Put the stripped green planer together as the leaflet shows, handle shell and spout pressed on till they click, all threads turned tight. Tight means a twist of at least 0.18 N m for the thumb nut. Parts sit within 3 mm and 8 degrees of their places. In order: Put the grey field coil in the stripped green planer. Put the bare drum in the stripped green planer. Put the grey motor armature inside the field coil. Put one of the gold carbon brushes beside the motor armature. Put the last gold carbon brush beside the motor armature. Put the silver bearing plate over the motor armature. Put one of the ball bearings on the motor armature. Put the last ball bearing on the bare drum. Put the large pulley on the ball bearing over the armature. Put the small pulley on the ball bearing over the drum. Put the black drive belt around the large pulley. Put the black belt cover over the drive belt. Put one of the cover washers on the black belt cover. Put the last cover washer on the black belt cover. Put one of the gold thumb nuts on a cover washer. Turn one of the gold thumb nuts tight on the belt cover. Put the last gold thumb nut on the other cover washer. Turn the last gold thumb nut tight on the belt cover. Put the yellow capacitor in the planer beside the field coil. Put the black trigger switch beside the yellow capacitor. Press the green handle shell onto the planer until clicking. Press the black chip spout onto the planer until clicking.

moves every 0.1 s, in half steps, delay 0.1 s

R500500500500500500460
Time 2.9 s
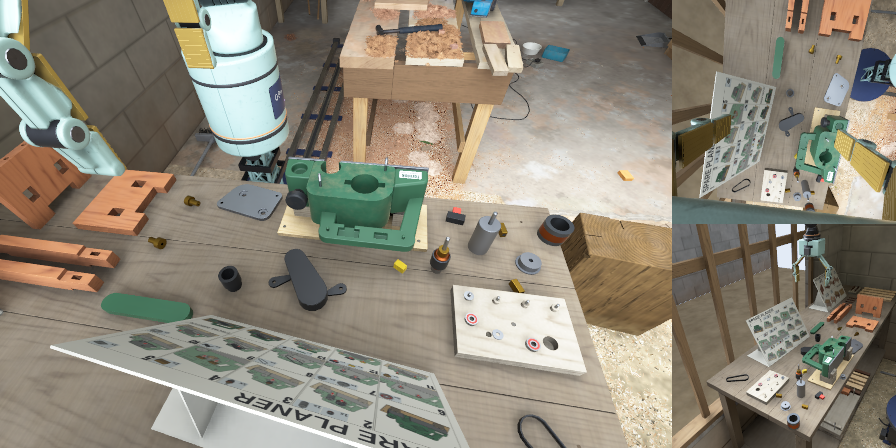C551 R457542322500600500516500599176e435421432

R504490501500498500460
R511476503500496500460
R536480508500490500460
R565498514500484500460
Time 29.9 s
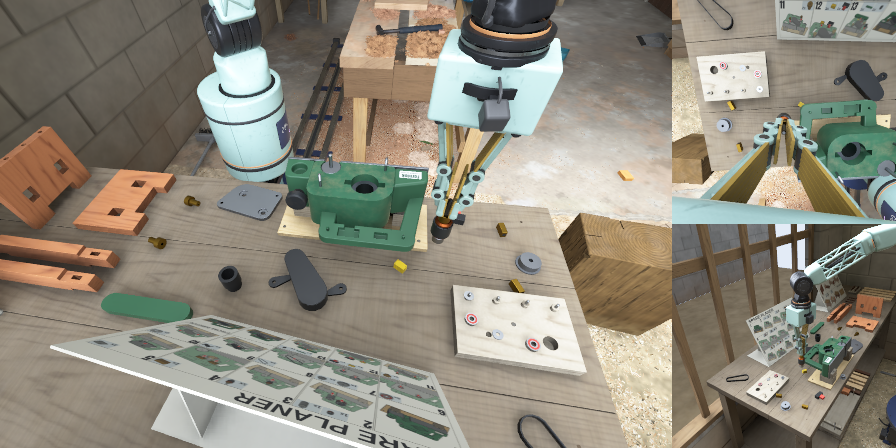C551 R542592342501600499408501538007e478466433

R429426555502510501500
R421440562503508503500
R414450568503508503500
R412458569503508503500
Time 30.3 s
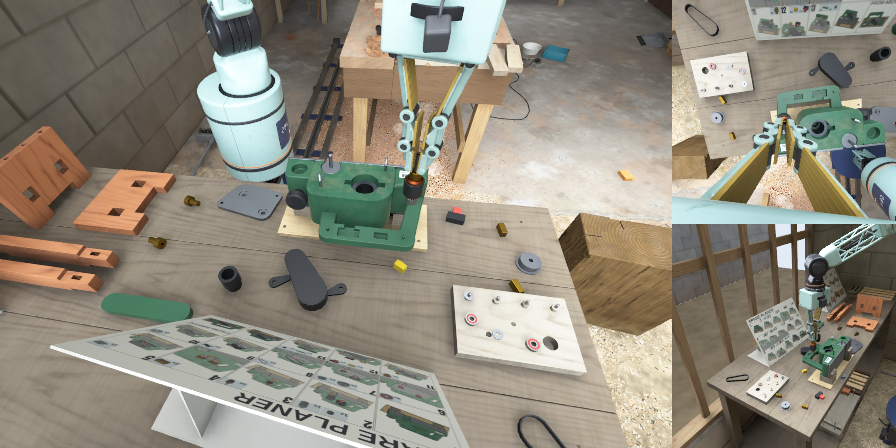C551 R529581352502600499410502543007e469455444

R416476566503508503500
R425500556503508503500
R453530537
R480550517
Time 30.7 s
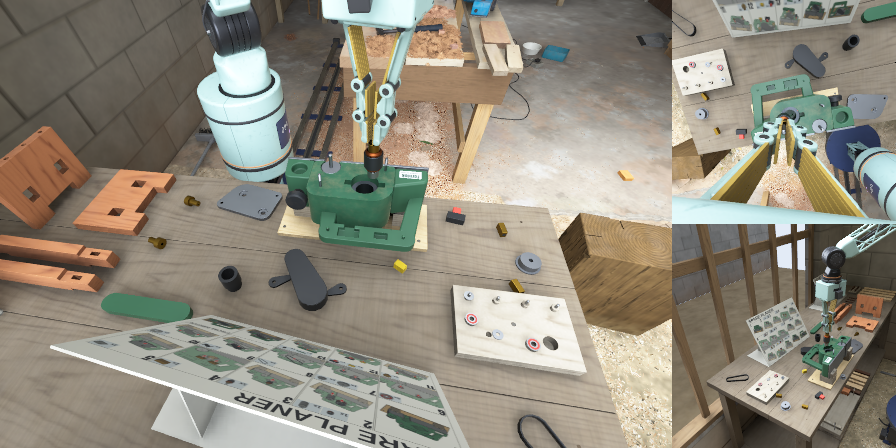C551 R512579365503600498413503548007e455444458

R497562503
R498558499503500503500
R500546500
R500536500
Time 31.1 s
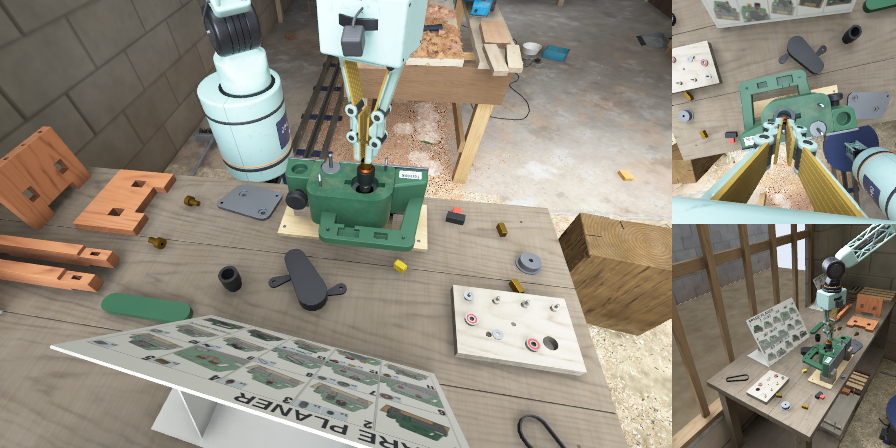C551 R512590366500600500412500548007e458447454

R500518500
hold
hold
hold
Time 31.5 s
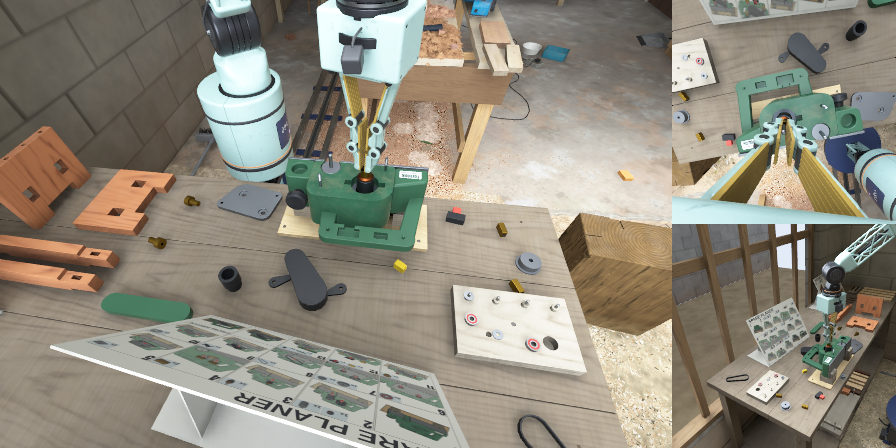C551 R512593366500600500413501548007e459448452

R498504501
R498510501
R498516501
R498518501
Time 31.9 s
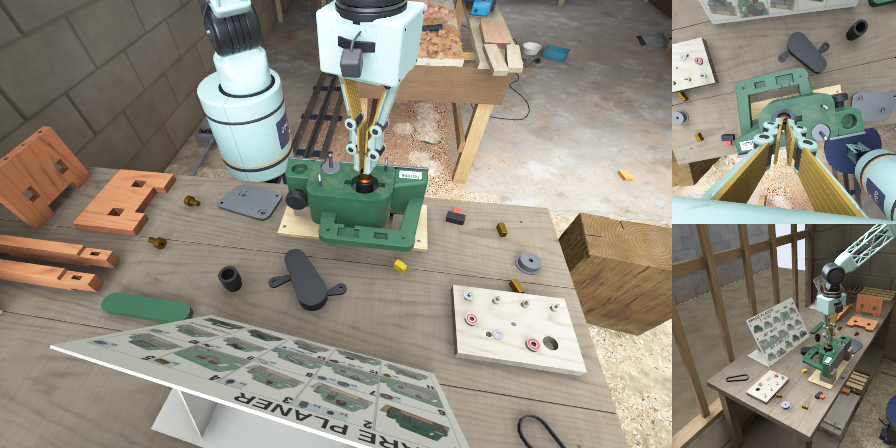C551 R512595366501600500413501548007e459448452

R500528500
R500536500502500499500
R500536500
R498526501
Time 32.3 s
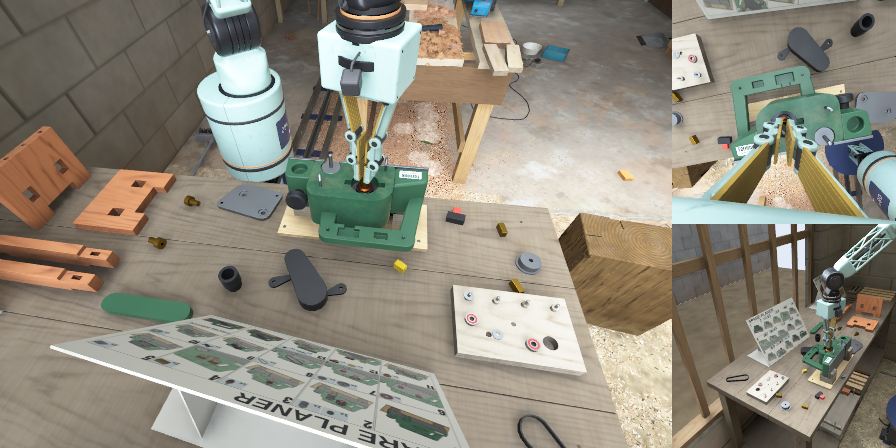C551 R512602366501600501413500548007e461450448

hold
R500502500
hold
hold
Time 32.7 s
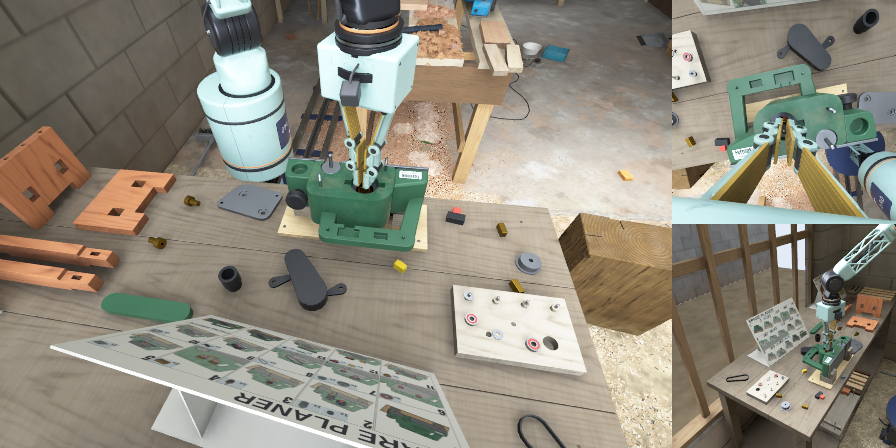C551 R511604366501600501413500548007e461451448

R500500500500500500510
hold
hold
hold
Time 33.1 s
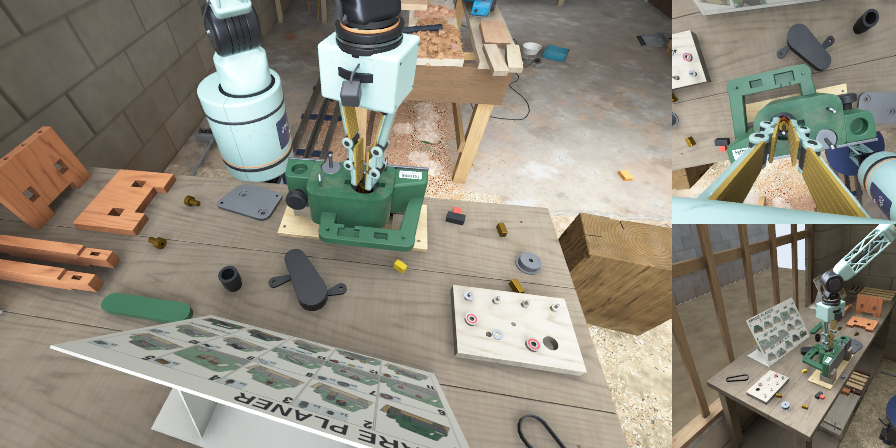C551 R511604366501600501413500548017e462451448

R500492500
R500474500
R500452500500500500513
R502434501
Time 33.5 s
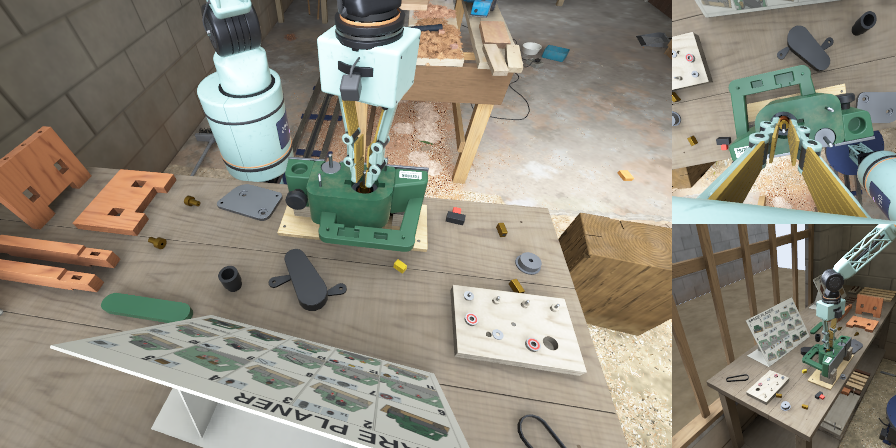C551 R511599366501600500413500548017e460449450

R523438499500496500500
R556454498501492502500
R587484496501488502500
R608512496501486502500
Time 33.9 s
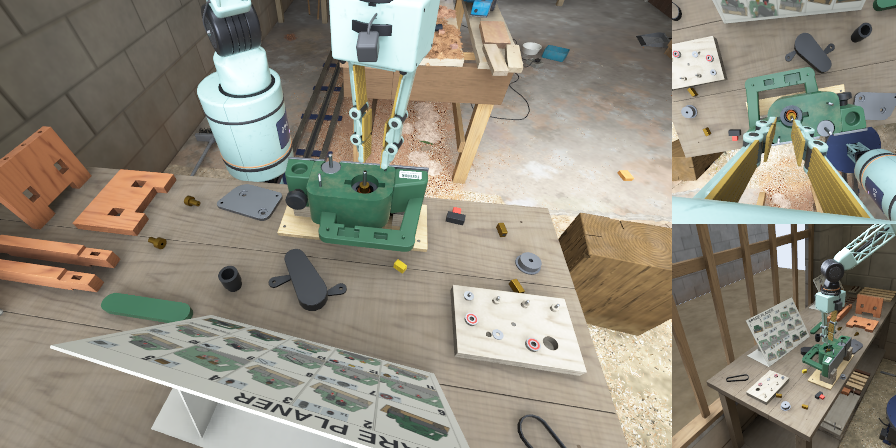C551 R518589365500600500411500545030e461448453

R614532496500484500500
R618540495501482498500
R616538496499480498500
R618538495499480496500
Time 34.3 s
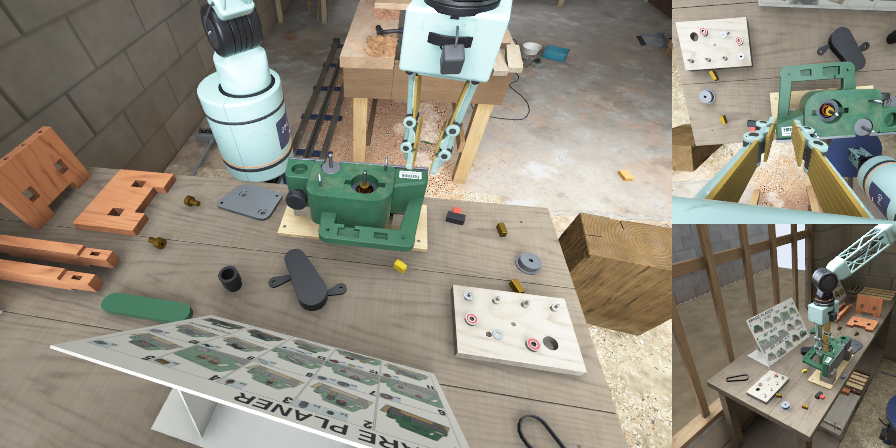C551 R541594365499600501406499535030e474456447

R616540498499480496500
R614538496499480496500
R616540496499482496500
R616542496499482496500
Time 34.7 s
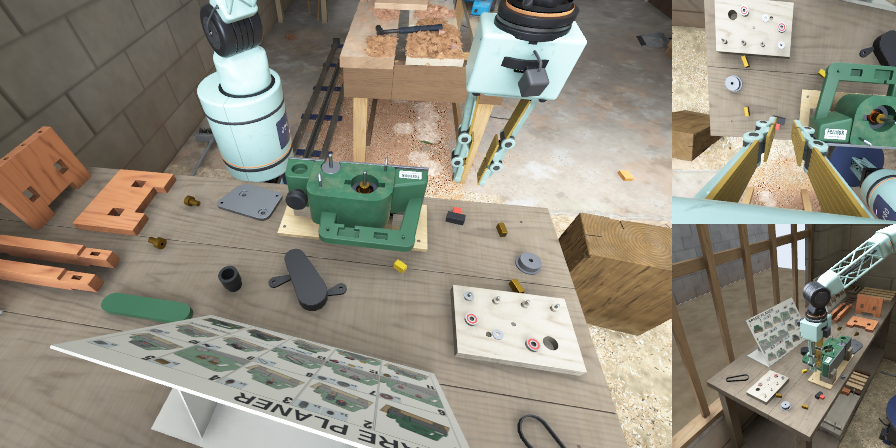C551 R567603364498600501402498520030e494470441

R608554496499482496500
R597574495498482494500
R572586497498486494500
R546588499498488494500
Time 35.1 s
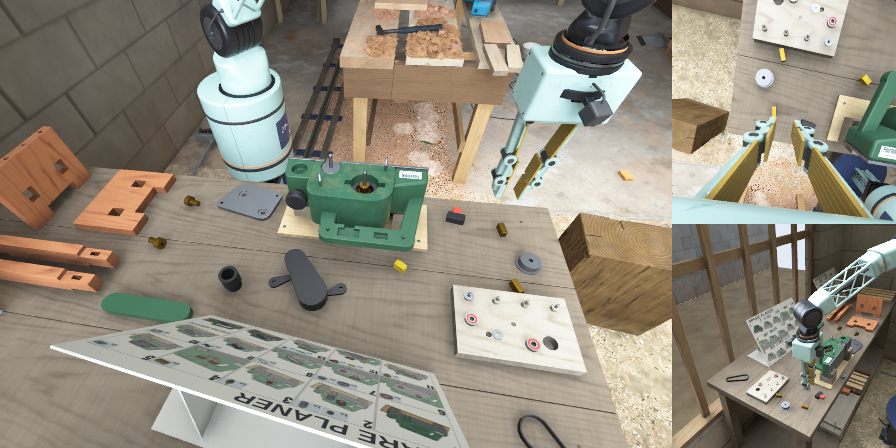C551 R585613363498600501400498509030e506481437

R525578501
R510560499499496496500
R502534499
hold
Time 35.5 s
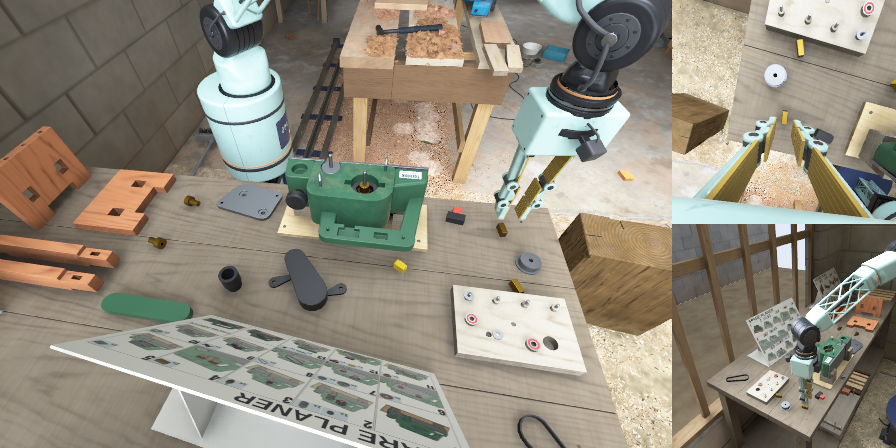C551 R590627363499600501400499504030e512490434

hold
R500500500
hold
hold
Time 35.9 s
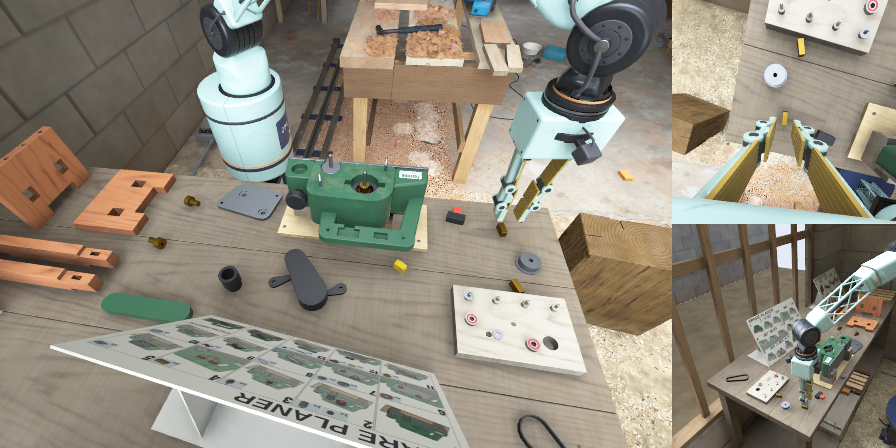C551 R589629363500600501400500504030e512490433

R501510496499498498500
R501520491500496500500
R500534487500494500500
R501538489500494500500
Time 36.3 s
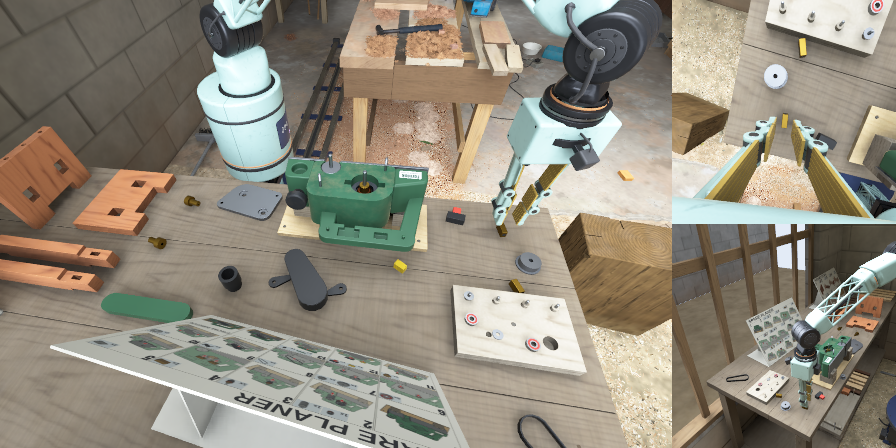C551 R590631362500600501400500502030e513491433

R498536494
R500526500
R501512502
R500502500
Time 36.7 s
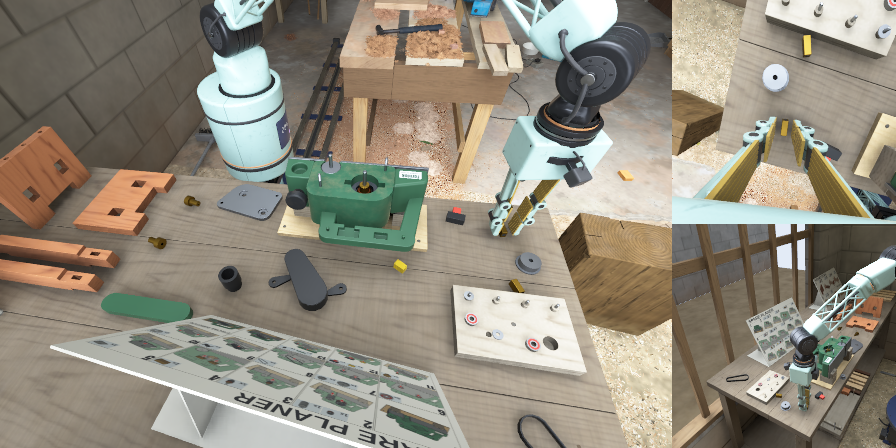C551 R589638361500600501400500500030e514495430

hold
hold
R500500500498500501470
hold
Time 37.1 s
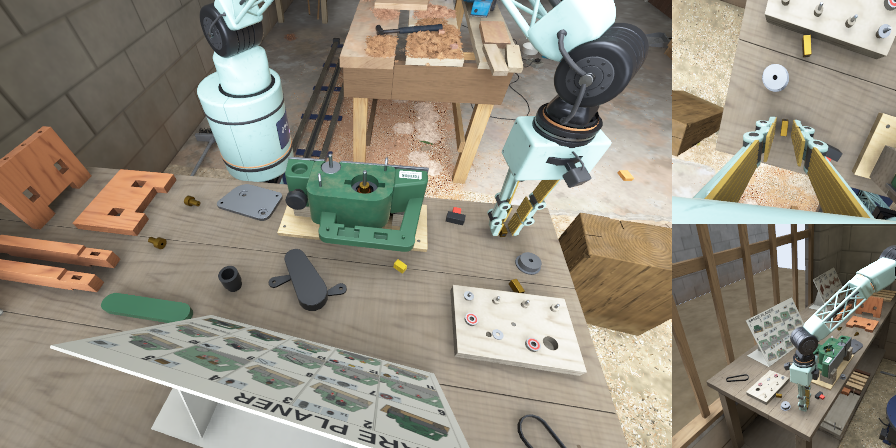C551 R589638361500600500400500500030e514495430

hold
hold
hold
hold
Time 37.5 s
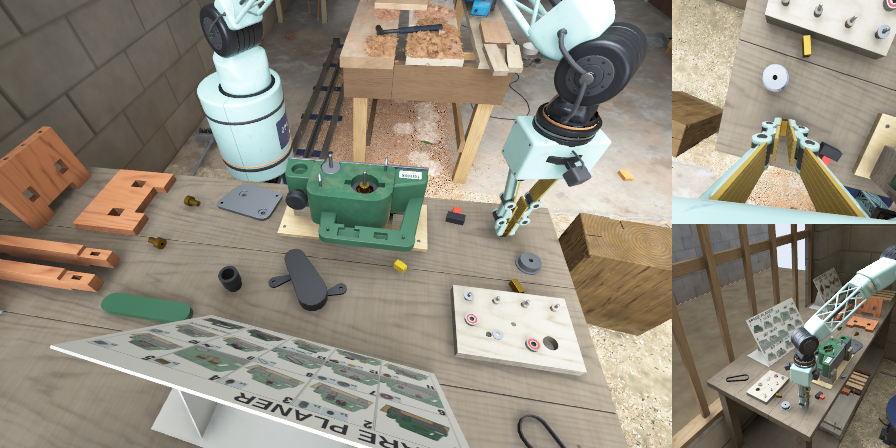C551 R589638361500600500400500500011e515494431

R500498500
R500482500
R500462500500502500500
R494438502500512500500
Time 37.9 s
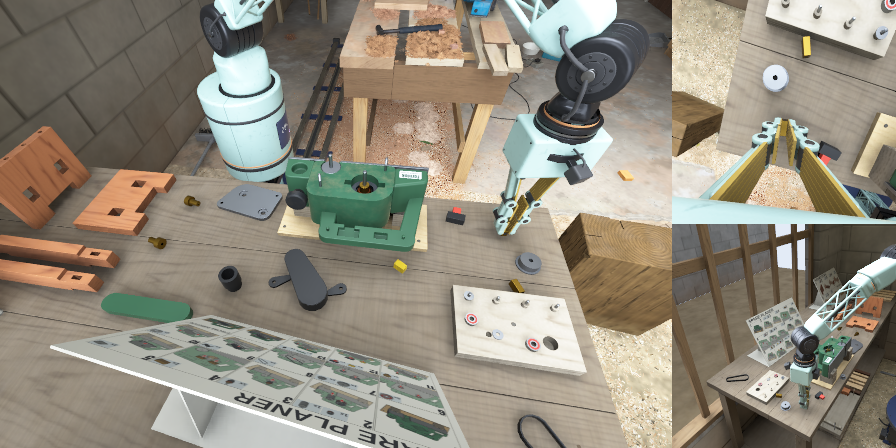C551 R589634361500600499400500501011e514493432

R488424502502522499500
R471408502502532499500
R455402503502540499500
R433410506502546501500
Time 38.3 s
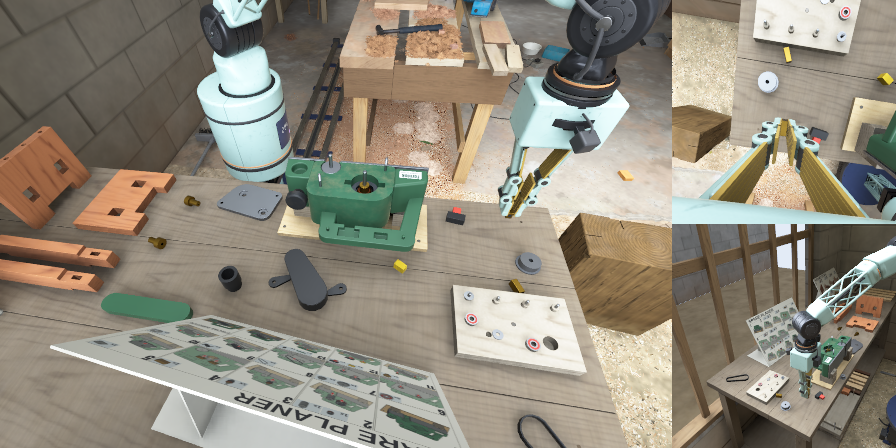C551 R584617361501600499402502522011e506482436

R416424507502550501500
R402442507503554503500
R395452507503556503500
R394460508503558503500
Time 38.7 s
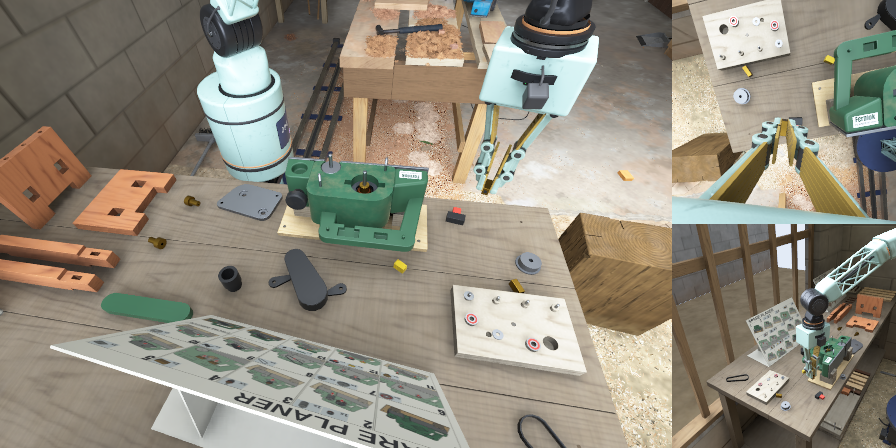C551 R566603362502600499418503557011e491468441

R392460508504560505500
R390460509502560506500
R391462506502560506500
R389462507503560503500
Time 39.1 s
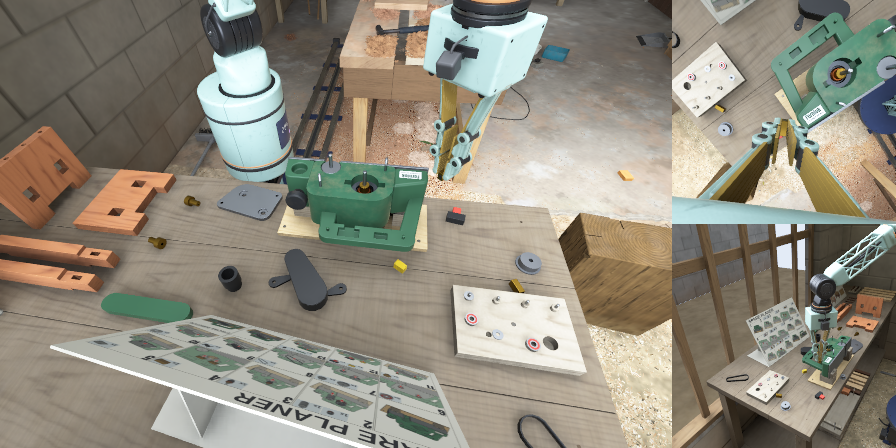C551 R543595364502600499449502586011e476457447

R392462508503558503500
R390462509503554503500
R392466508502552506500
R392490508502548506500
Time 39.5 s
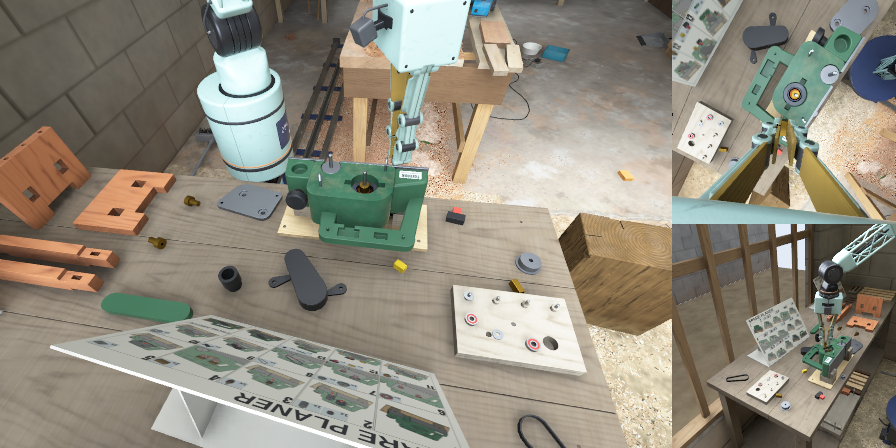C551 R524588365502600499481502598011e465450452

R400518508504544505500
R428548503503536503500
R459564502501528504500
R485562500499516504500
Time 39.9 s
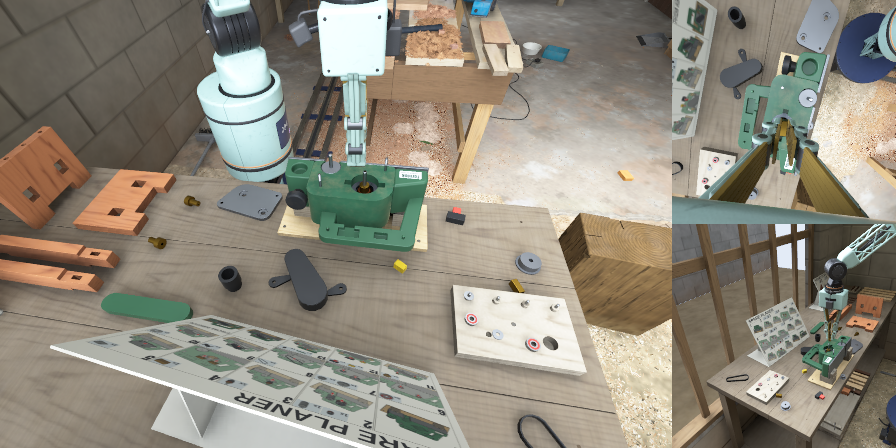C551 R506595367502600500513500599011e456446453

R496544501499506504500
R500520500
hold
hold
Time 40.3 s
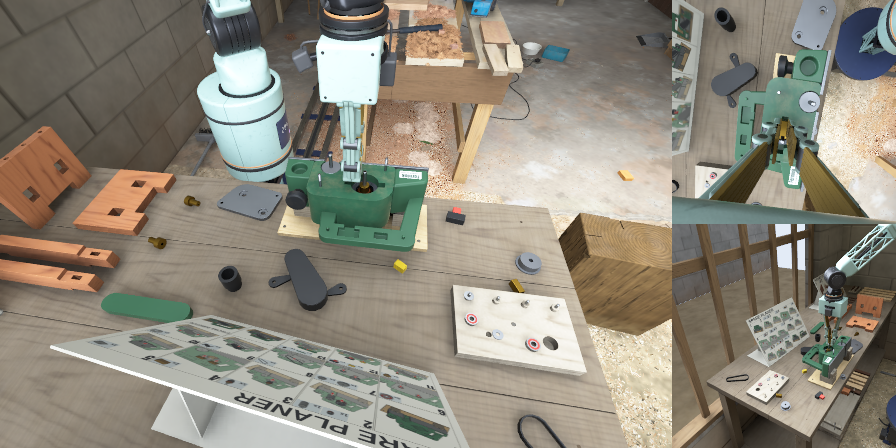C551 R506601367500600500515500599011e458448451

hold
R498504501
R499508502
R499512502
R500512500
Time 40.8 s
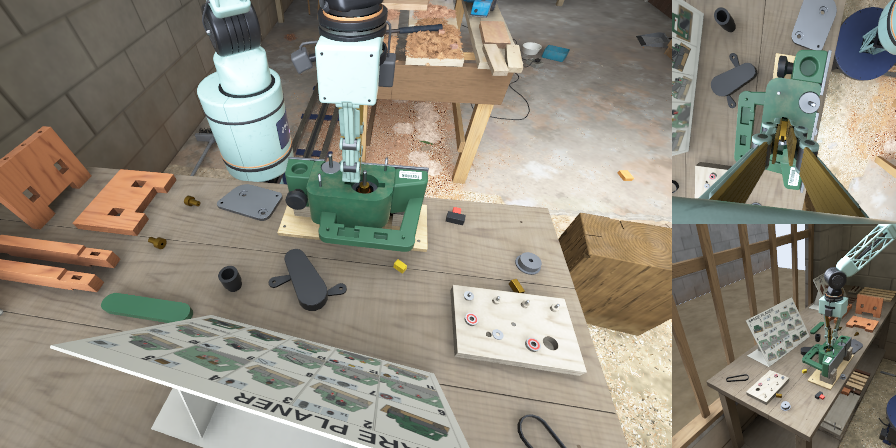C551 R505602367500600500515500599011e458448450

R499514498
R500512500
R500508500499502498500
hold
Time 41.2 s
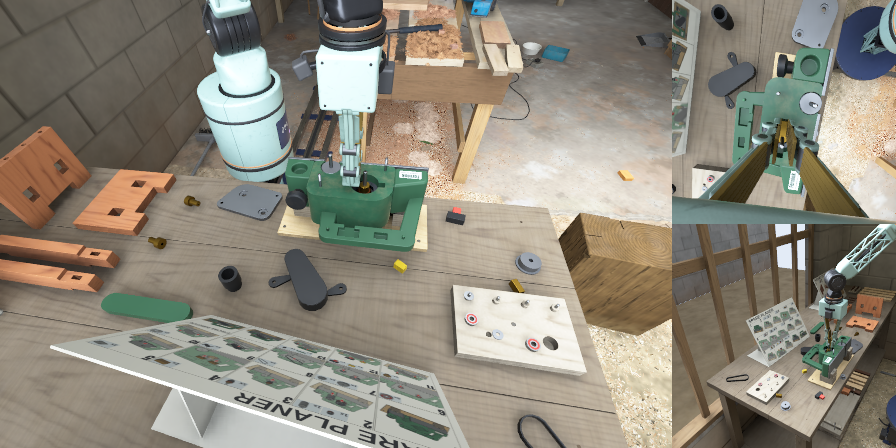C551 R505604367500600500515500599011e458449449

hold
R500500500500500500510
hold
hold
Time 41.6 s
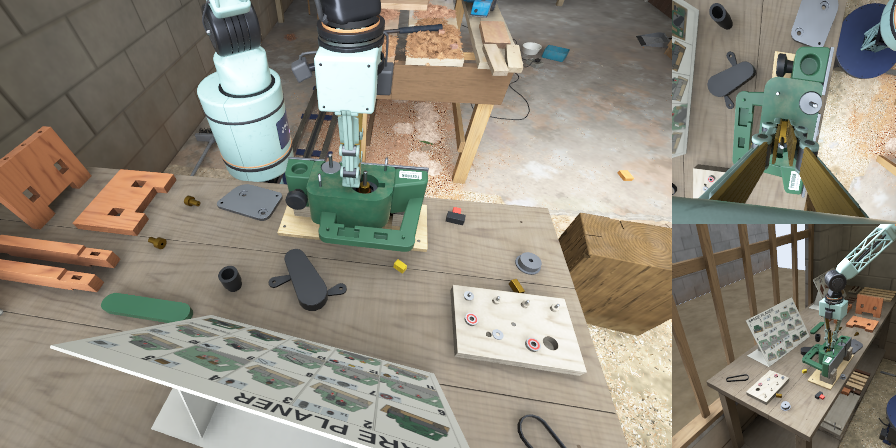C551 R505604367500600500516500599011e458449449

hold
hold
hold
R500496500500500500503
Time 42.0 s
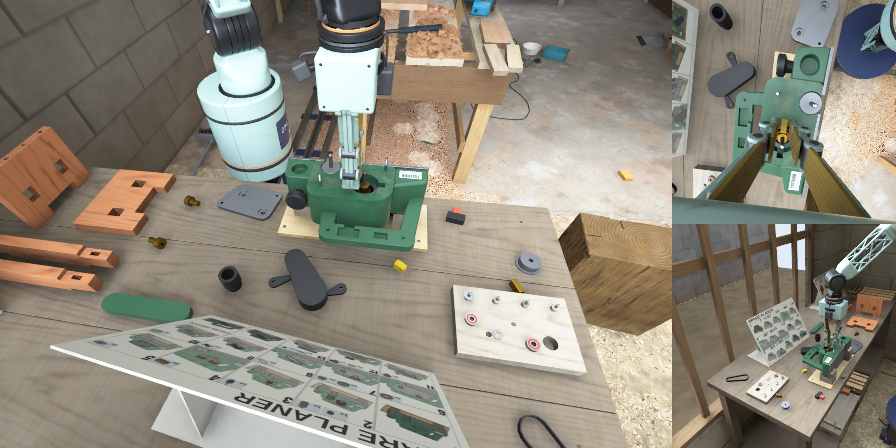C551 R505604367500600500516500599021e458449449

R500482500
R504462499500502500500
R515440493500510500500
R531430484501520502500
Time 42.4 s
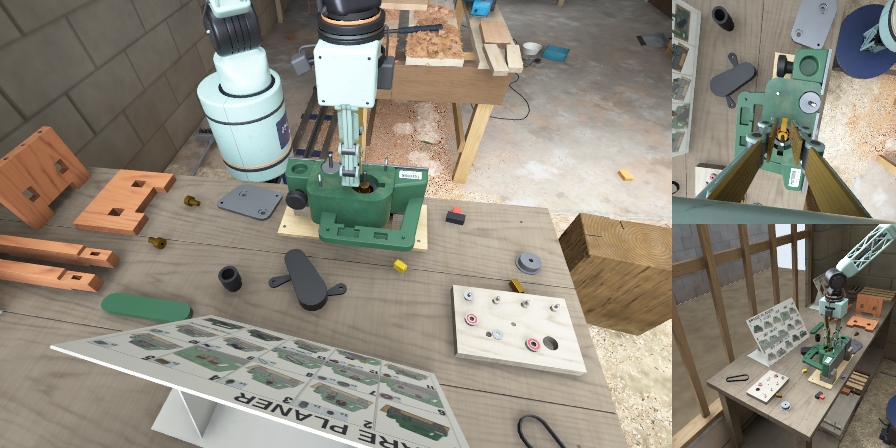C551 R506599367501600499517501598024e457447452

R560452469501528502500
R587486455502532501500
R599524447502536499500
R599540447500540500500
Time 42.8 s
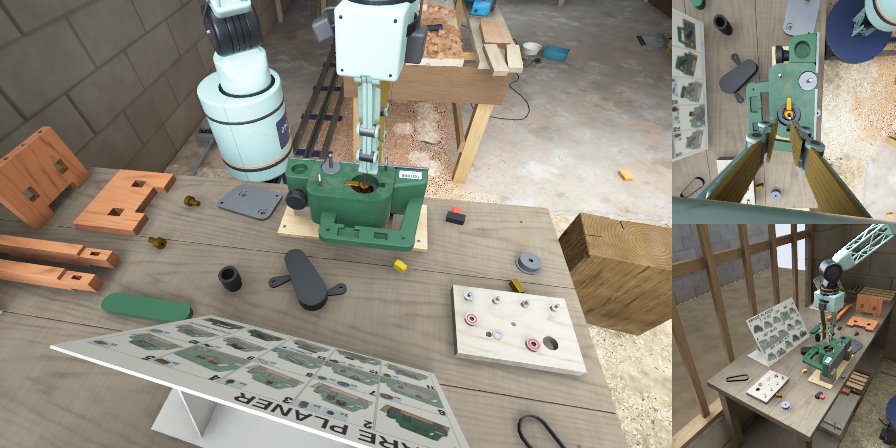C551 R516591361500600500534501594024e462450450

R599548449499542498500
R601550448497542497500
R599550449497544497500
R599550449497546497500
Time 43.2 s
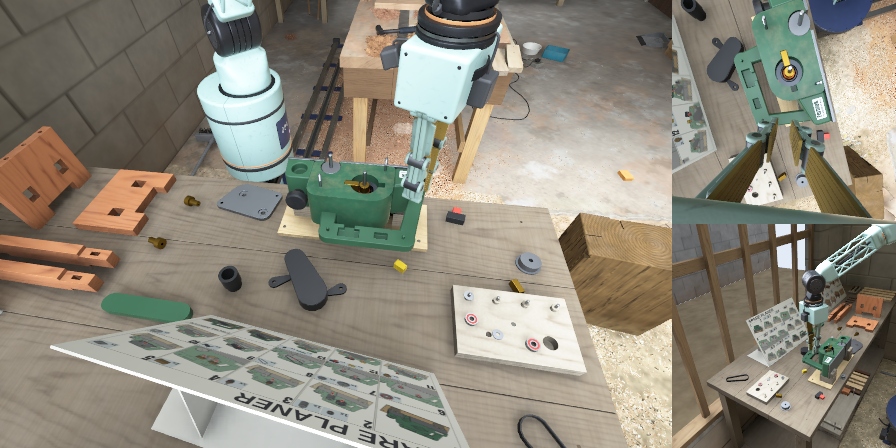C551 R539600349498600501563500578024e480467434

R599550447497546497500
R599550447497544497500
R599548449497542497500
R601550448497540497500
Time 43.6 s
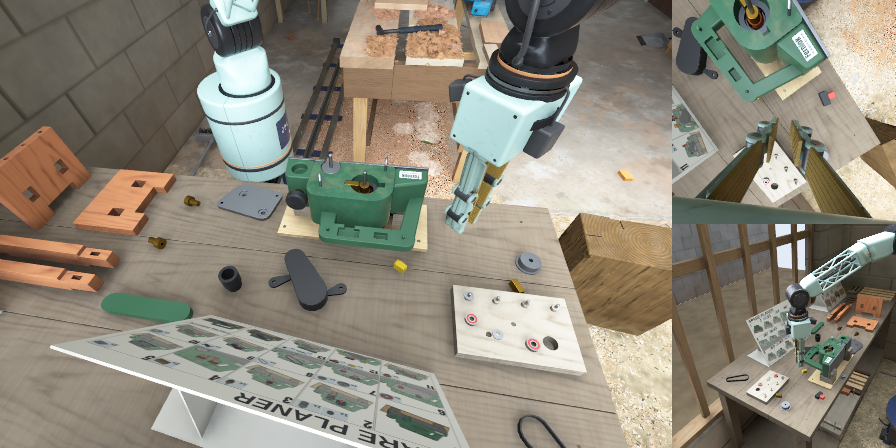C551 R556608340498600502582501557024e491479426

R599550449494538495500
R597552447494534495500
R583554456497528497500
R565556466497522497500
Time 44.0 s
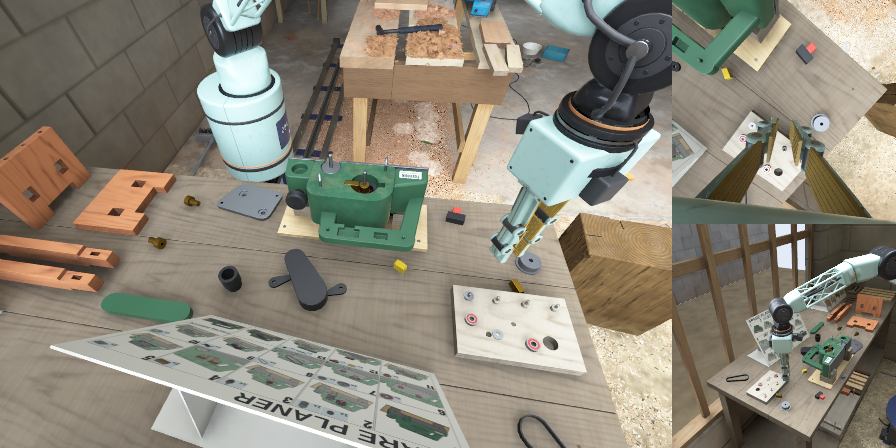C551 R578619329498600501595501531024e508506414

R538552480496514495500
R516540491
R503522497
hold
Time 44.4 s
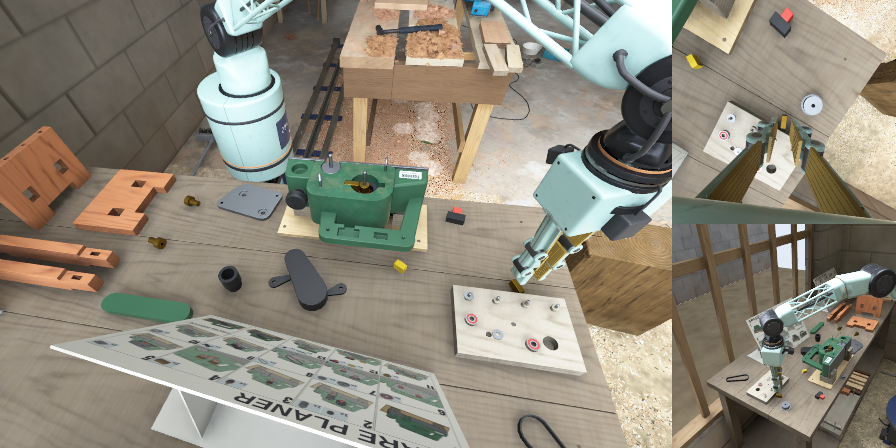C551 R585628325499600501597501523024e511514411

R500500500498500499500
hold
hold
R499510504500500500495
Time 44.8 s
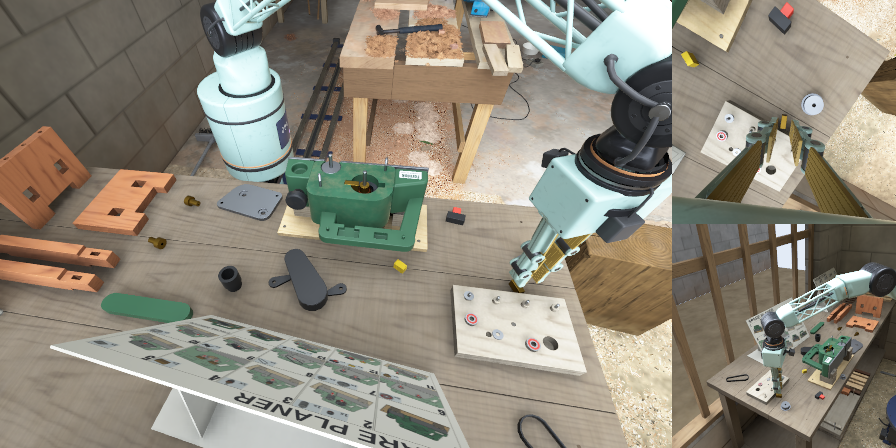C551 R585629325500600500597500523024e511512412

R499522509
R499534509
R498538507
R499534504
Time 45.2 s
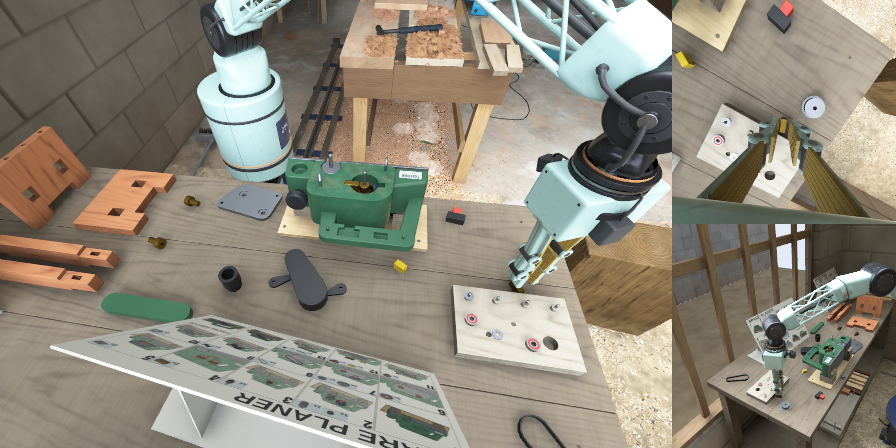C551 R585633327500600500597500523019e512513412

R499526502
hold
R500506500
hold
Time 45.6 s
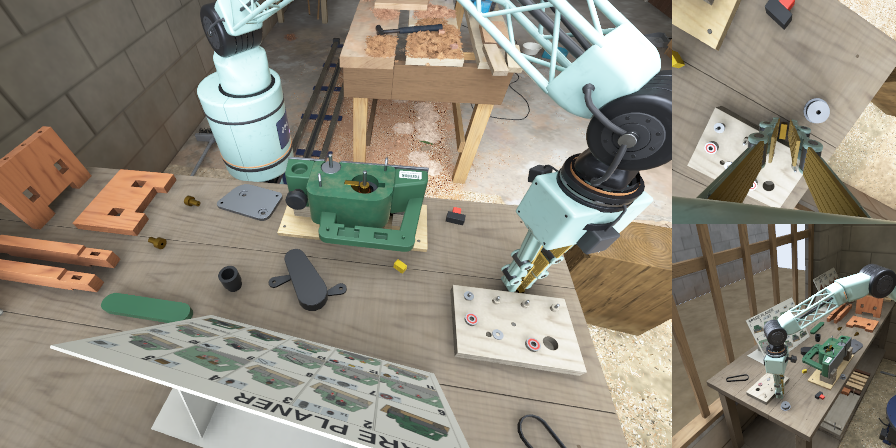C551 R584638327500600500597500523019e512514411

hold
R500500500500500500481
hold
hold
hold
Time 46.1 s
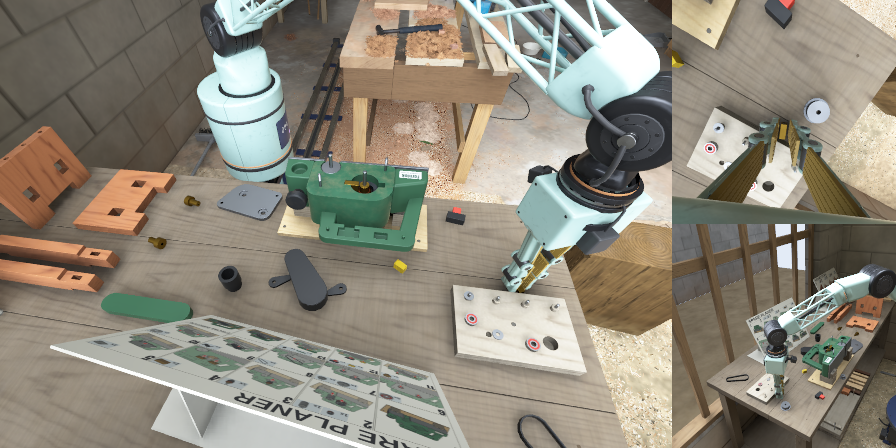C551 R584638327500600500597500523011e512514411

hold
hold
R500498500
R500484500
R498466501
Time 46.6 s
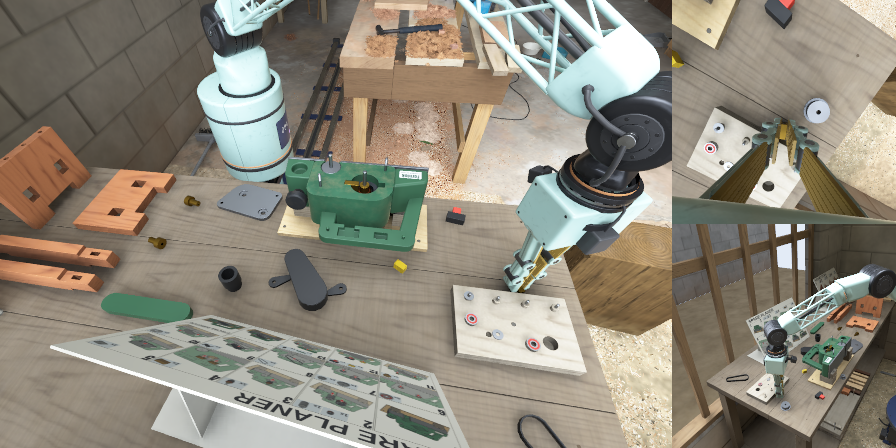C551 R584638327500600500597500523011e512514411

R489444505500492500500
R477434513500484500500
R452432527500476500500
R430438538502468501500
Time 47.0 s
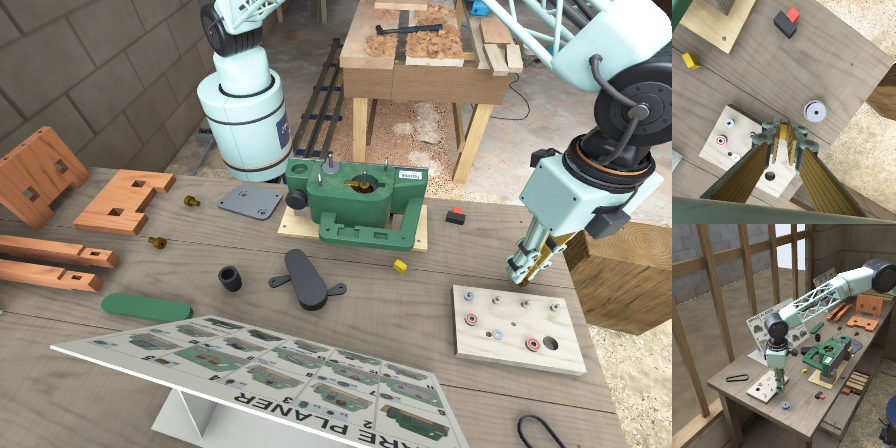C551 R582628328500600499596500528011e509507414

R418446546502462501500
R414450547502460501500
R413454550503458503500
R413454550504456505500
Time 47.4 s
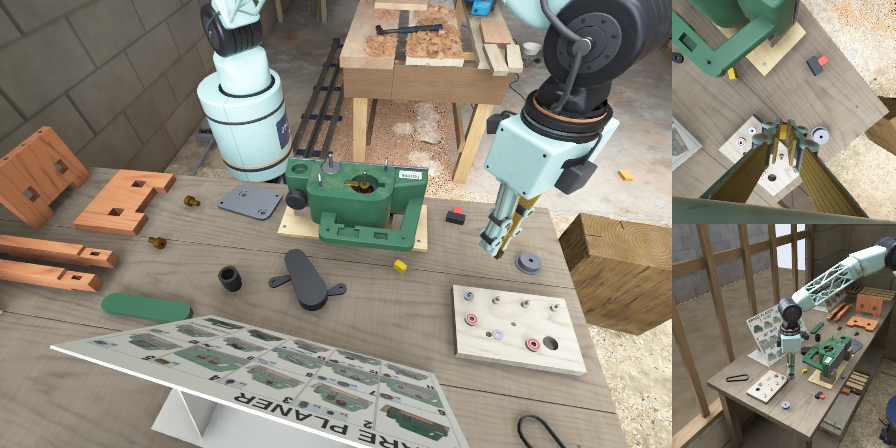C551 R567617337502600498586500551011e497486423

R415454549504454505500
R414454547504454505500
R412452548503454503500
R412454548503454503500
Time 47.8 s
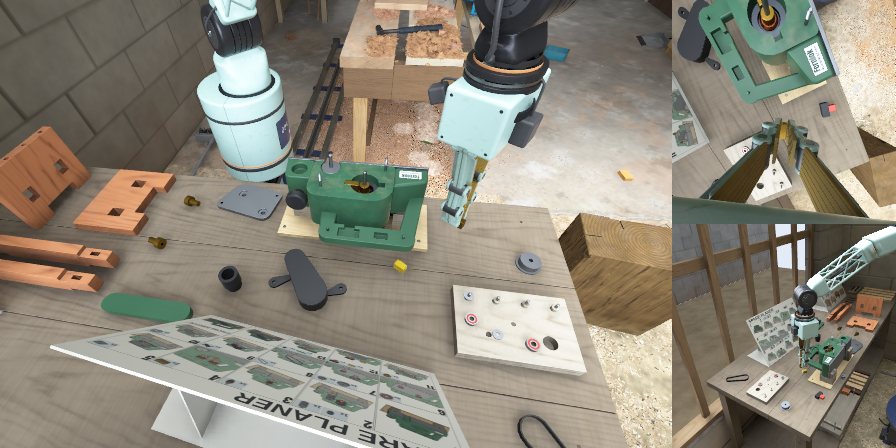C551 R547607348502600498562500579011e481466435

R412452548504456505500
R414454547504458505500
R414456547504462505500
R416464547503466503500
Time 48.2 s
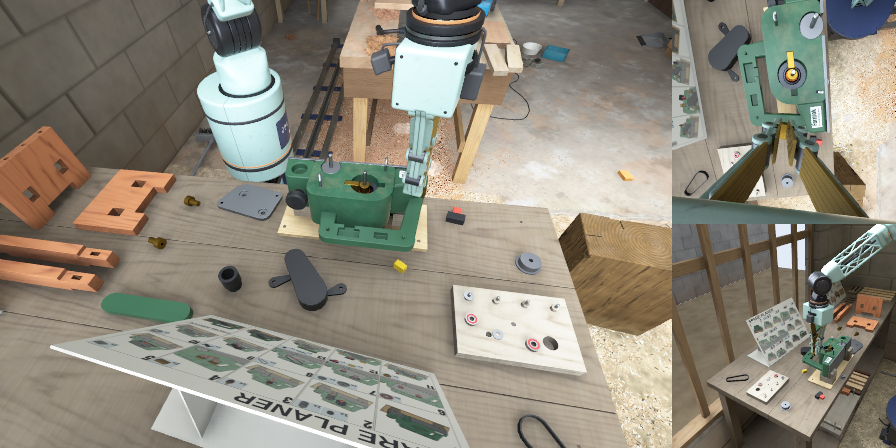C551 R529597358501600498535501594011e468454446

R434492537503472503500
R452522527504478505500
R474538512504488505500
R490534503
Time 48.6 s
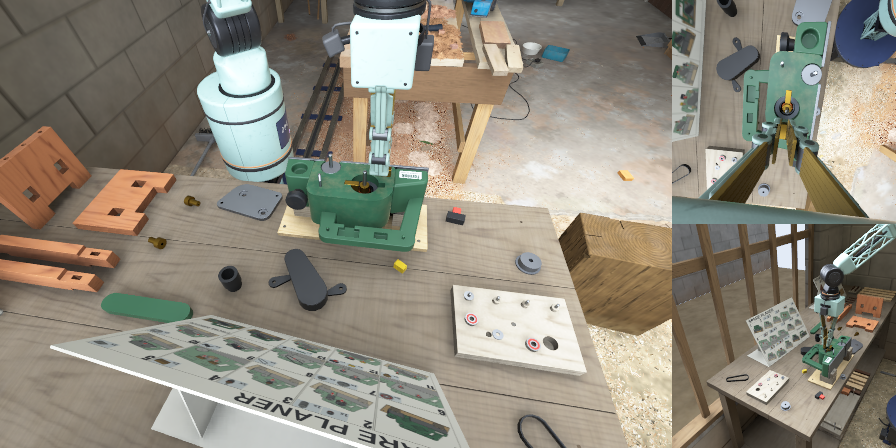C551 R516597365501600499517501599011e462450450

R500520500
R502508499
hold
hold
